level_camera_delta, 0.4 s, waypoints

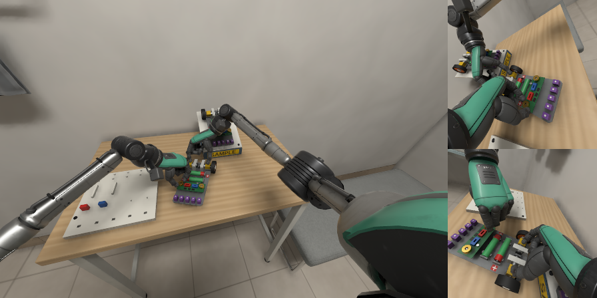R -84 444 470, -5 94 -33, -99 -1 12, 37, tips 16 11 124, 15 82 126, 6 43 75, -10 40 66, -21 39 59. L -137 444 361, 0 100 0, -73 -1 -68, 7, tips 15 -32 124, 16 -63 125, 6 -44 68, -10 -40 60, -22 -40 55. Base. Head -24 34. Camera 1345, 2 63 78, 100 -4 0

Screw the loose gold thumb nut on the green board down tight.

R501509500500500500499t496501501i500500500m500500500r500501500l500500500 L500501500501399501499t500499500i500500500m500500500r500500500l500500500 B500500500 E501500
